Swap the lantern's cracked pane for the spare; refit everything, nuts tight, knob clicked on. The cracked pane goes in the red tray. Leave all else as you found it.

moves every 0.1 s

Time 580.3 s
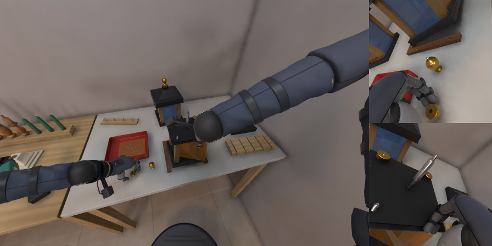C544 R513601328499600502532498595022t515524624i520558622m507563624r490540566l479539559e575512305 L436645313499600503437502422034t515478624i524429625m506429625r490460566l478461560e361559258 E500545

R505515517498556500500i505535504e465526523
R503516516498555500500i505538504m498536503
R503514515498554501500i506540502m501512500e474522515
R499508509497550501500t500507500i504503501m502505497e476511508
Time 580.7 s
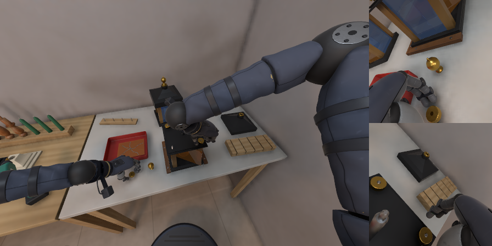C545 R514604329500600501591500542058t515524624i525592626m504601628r490540566l479539559e560520309 L436645311499600502437501422035t515479624i524429625m506429625r490460566l478461560e360559254 E500545

R498500499499542500500t500506500i499495499m502495497e483505504
R499500495499535499500i498492499m502494498e474486494
R501500498499531499500t501503500i498496499m501489500e460464480
R501500502500521500500t500502500i500489500m501488500e466469481
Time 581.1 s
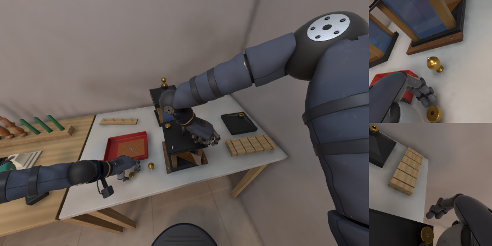C545 R514604328500600500599500488046t514528625i524584625m506594625r490540566l479539559e549513307 L436645311499600502437501422034t515478624i524429625m506429625r490460566l478461560e360559255 E500545

Rt501497500i500488500m500488500
Ri500488500m500488500
Ri500487500m500488500 Lt500500501
Ri500494500m500488500
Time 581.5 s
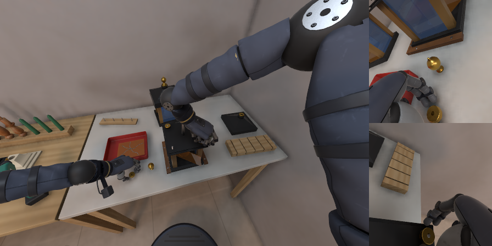C545 R514604329500600500598500481033t515526624i524569626m506579625r490540566l479539559e545510304 L436645311499600502437501422035t515478624i524429625m506429625r490460566l478461560e360559254 E500545

Rt500499500i500494500m500488500
Rt500499500m500488500 Lt501499500
Rt501512497i499492498m500497498r500500499
Rt503530489i498484494m499492495r500500497l501501498
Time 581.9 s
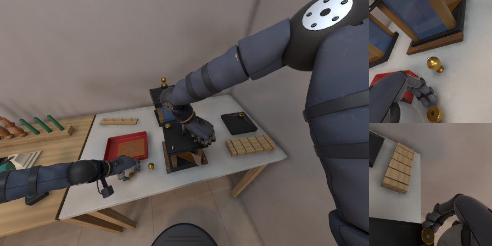C545 R514604329500600500598500481022t515527624i524564626m506565625r490540566l479539559e545510304 L436645311499600502437501422034t515478625i524429625m506429625r490460566l478461560e360559254 E500545

Rt505542480i496477490m499487492
R500500500500485500500t504533485i497481492m500490496r500500497l501501497e508503502
R501500499500464500500t506537482i496477491m500489496r500500497e522506505
R502500499500450500500t506537481i497477490l500500498e533511508
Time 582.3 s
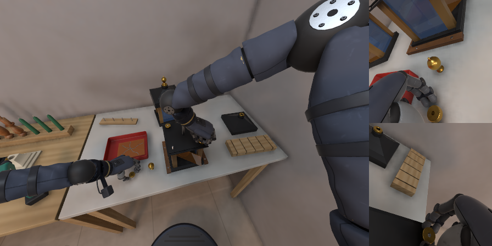C545 R514604329500600500600500505016t514532623i524563625m506564622r490540562l479540556e550511305 L436645311499600502437501422034t515477624i524429625m506429625r490460566l478461560e361559254 E500545

R502500500500447500500t505530487i497480492m500492497r500500497l500500498e540515508
R501500500500447500500t504528488i498483493m500494497l500500498e545519507
R501500500500447500500t504525490i497485495m500495498r500501497l500501498
R501500501501447501500t503519493i497488496m500498499r500501497l500501498
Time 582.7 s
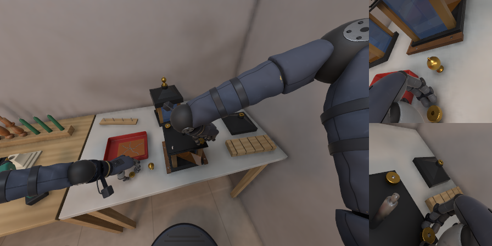C545 R513604329500600499568500574017t514531623i524562625m506564622r490540559l479540554e566518308 L436645311499600502437501422034t515478625i524429625m506429625r490460566l478461560e360559254 E500545

R501500501501447501500t503515495i498490497m500499500l500501498
R501500501500447500500t503513496m500501500r500501498l500501498e550502484
R501500501500446500500t503514496m500499500
R500500501500446500500t503519494i497487496m500497499r500501499e550506477 Lt501500500
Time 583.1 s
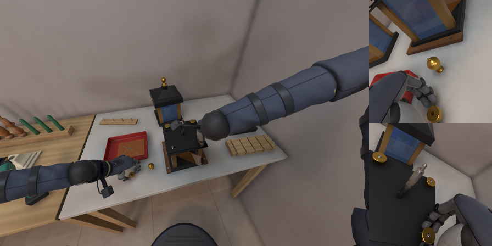C545 R514604329500600499497501600018t515530623i524563625m506565623r490542556l478542551e587519301 L436645311499600502437501422034t515478624i524429625m506429625r490460566l478461560e360559255 E500545

R500501501500447501500t504525491i497485495m500494498r499502499 Lt501500500
R500500501500453501500t504525490i497484494e531502480
R500500501500462501500t504527490i497482494m500492498
R500501501500468501500t504526490m500493498
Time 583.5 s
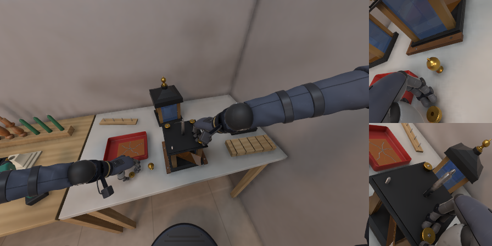C545 R514604328501600500435501576017t515531623i524562625m506564623r490543556l478542551e599519293 L436645311499600502437501422034t515478624i524429625m506429625r490460566l478461560e360559255 E500545

R500500501500470501500t504525491
R500500501500472500500t504523492i498484495m500495498e506506498
R499501502500474500500t503519494i498486496m500497499e515527503
R499501501500474501500t502514496i499489497m500499500e518541506
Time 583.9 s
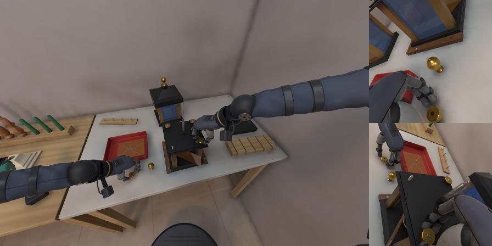C545 R514604329501600500410501543017t515530624i524562626m506563623r490543556l478542551e603523292 L436645311499600502437501422034t515477624i524429625m506429625r490460566l478461560e360559255 E500545

R500501501500473501500t502512497i499491497m500501501
R500501501500469500500t502509498i499493498m500503501
R499501500500464500500t502507499i498494498m500503501
R499501500500460500500t501506499r500499501
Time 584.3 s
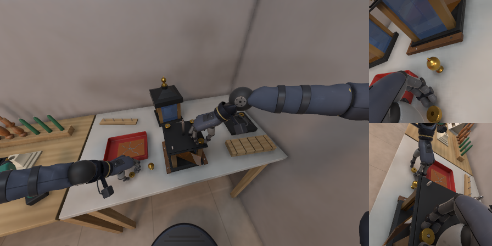C545 R514604329500600500400500500020t516529624i524562626m506566624r490543556l478542551e606538296 L436645311499600502437501422034t515477624i524429625m506429625r490460566l478461560e360559255 E500545

R500501501500454500500t501509498i499493498l501500501e478522522
R500501501500449499500t500511497m500499499
R499501500499446499500t500511497i499491497m500498499r500501500
R499501500499446499500t500512497i498490497l500500499e458508525 Lt500501500
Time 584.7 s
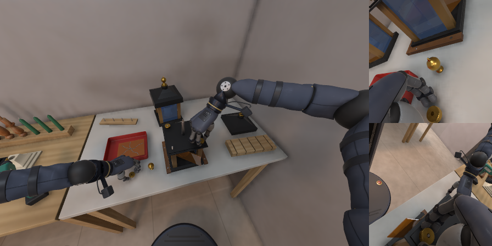C545 R514604329500600501418501442020t516530624i525563626m506566624r490542557l478542552e595546306 L436645311499600502437501422034t515477624i524429625m506429625r490460566l478461560e360559255 E500545

R499501500500446500500t501514496m500498499
R499501500500446499500i498489497r500500499e456503519
R499501500500446499500e456499516
R499501500500447499500m500499500
